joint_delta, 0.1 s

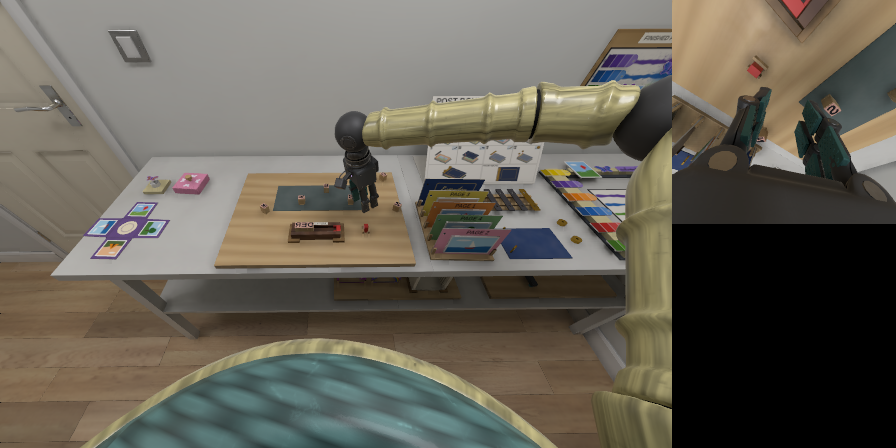R joints 108 17 71 104 -85 -82 -47, 685 77 98, 14 -17 -98, 75 67 -1, 44. Torso joints 555. Camera 127 20 602, 65 17 -74, 25 -97 0

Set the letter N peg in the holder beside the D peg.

R484552511485505518355500
